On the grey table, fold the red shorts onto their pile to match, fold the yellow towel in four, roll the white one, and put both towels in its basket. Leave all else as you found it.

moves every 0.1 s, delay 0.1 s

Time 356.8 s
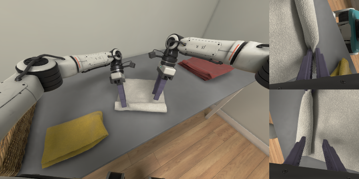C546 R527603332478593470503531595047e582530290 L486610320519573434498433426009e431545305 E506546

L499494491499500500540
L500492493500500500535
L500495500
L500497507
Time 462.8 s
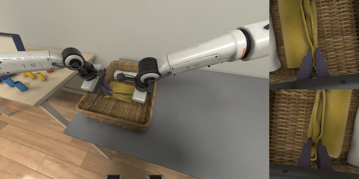C546 R501607330487593533526471592013e577514294 L465607340528593523475530408009e388528280 E500546

R500504499 L498506498498500501500
L498505499
hold
hold
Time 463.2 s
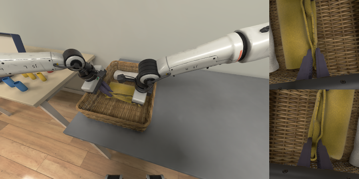C546 R501609330487594532526472592013e577515294 L465608340528593522475530408009e388529280 E500546

L498502499
L498499499
L499495500500500501500
L500491501
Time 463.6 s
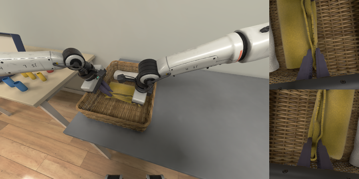C546 R501609330487594532526472592013e577515294 L465607340528593522475529408009e388528280 E500546

L501487503501500501500
L502485505
L502486505502500500500e502491500
L502488505
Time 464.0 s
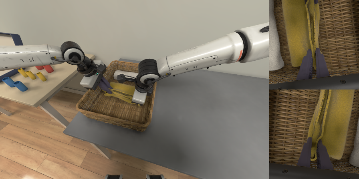C546 R501608330487594532526472592013e577515294 L466601341527593523474530408009e389526280 E500546

L503489505502500499500
L503491505
L501493504502500500500
L501494504
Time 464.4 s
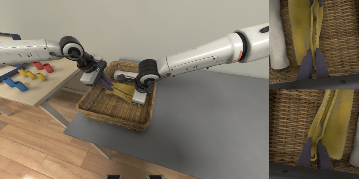C546 R501609330487594532526472592013e577515294 L467597343528593525475532409009e390524281 E500546

hold
hold
hold
L498501500
L497503499
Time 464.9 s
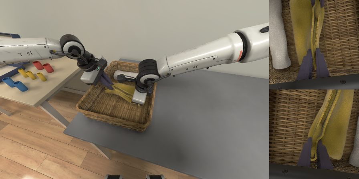C546 R501609330487594532526472592013e577515294 L468596343528593525474532409009e390524281 E500546

R501501499499499499500 L496505498
L496507497500500499500
R501500499 L495509496
R501499499 L495511495499500500500
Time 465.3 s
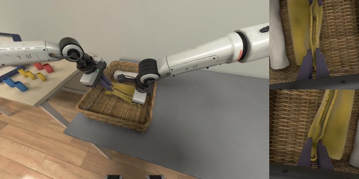C546 R501609330487594532525472593013e577515294 L466599342528593525475532409009e389525280 E500546

R501498499 L496512495
R501497498499500500510 L496511495498499501510
R500497497497500501505 L496508495496500501509
R499497496496500501526 L497504495494500502530
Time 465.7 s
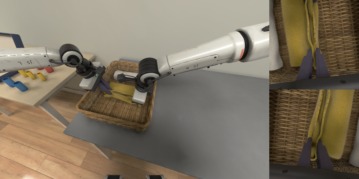C546 R501608329487594531525473593013e578515294 L465604340528593523475530408009e387527279 E500546

R499498496494500501500 L498501495493500502500
R499498495494500501535 L499500494493500502540
R498498492494500502500 L498501492493500502500
R496498491494500502515 L498500490494500502526
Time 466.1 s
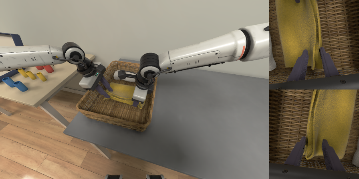C546 R501607327486596523525481595055e579516294 L464605338526596513475520405044e390527281 E500546

R497499491494500501500 L498500490495500502500
R498499491495500501506 L498500491496500501506
R498499493497500501500 L498500494497500501500
R498499495498500501500 L499500496498500501500
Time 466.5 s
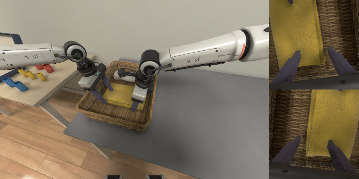C546 R500606323483597515526490596076e580517294 L463605333523597506474512404076e390526282 E500546

L499500497
L500500499499500500500
L500500500
hold
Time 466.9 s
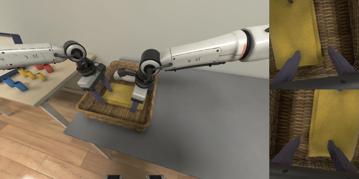C546 R499606322482598513526491596076e580517294 L462604332523597503474509404076e391526282 E500546

R500499500500500500503 L500499500500500500503
R500493500 L500494500
R500485500500501500509 L500487500500501500510
R500477500 L500479499e500488497
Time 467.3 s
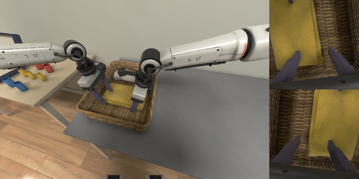C546 R499605322482598513526492596076e580517293 L462603332523597503474509404079e391526282 E500546

R501470499500500500517 L499473498500500500509
R502464498 L498467497
R503461496500499500510e506480490 L497462496499499500510
R506460494499498500500 L495460493498498500500
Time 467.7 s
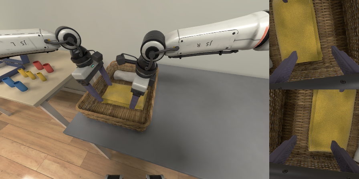C546 R500591321482597514527491596095e582511291 L462592331523597503473509404095e390521280 E500546

R510461491498497500510 L494461490498497501510
R514463489499496500500 L492463488499496501500
R516464489499495500507 L492464486500495500507
R518467489499494500500 L491467484500495500500e492486485
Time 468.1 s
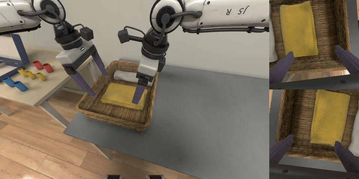C546 R504574317481598512522493597115e588504285 L459574327522598502478507403115e388514276 E500546

R519472489500494500504 L492471484499495500504e493487486
R518478490500495500500 L493477484499495500500
R515482492500496500500 L493482486500495500500
R512487494499497499500 L494487489500496500500
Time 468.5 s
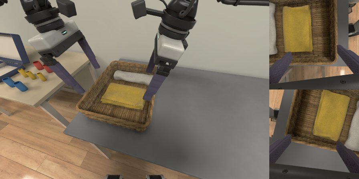C546 R512561313480597510514492599126e596502280 L456561320522597504486507401126e384509270 E500546

R509491495499497499500 L496491492499497500500
R505496498 L498496496
R502499500
R500500500500500500500
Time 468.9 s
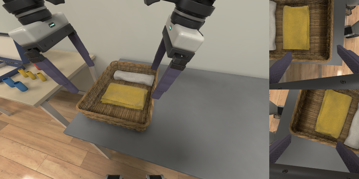C546 R516557311480598509510493599126e599501277 L454557316522597505491507401126e382508267 E500546

hold
hold
hold
hold
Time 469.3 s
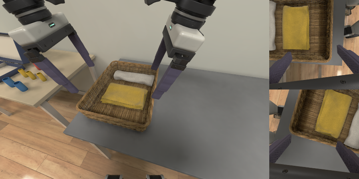C546 R516557311480598509510493599126e599501277 L454557316522597505491507401126e382508267 E500546

hold
hold
hold
hold
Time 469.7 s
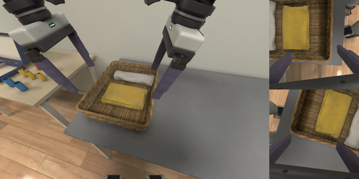C546 R516557311480598509510493599126e599501277 L454557316522597505490507401126e383508267 E500546

done
